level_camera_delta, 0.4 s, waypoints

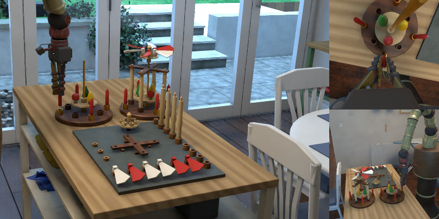R -373 641 1967, 0 100 0, 65 0 -76, 12. Base. Camera 1561, 2 33 94, 100 -5 0

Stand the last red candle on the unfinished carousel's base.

R500514500500500500496 B500500500
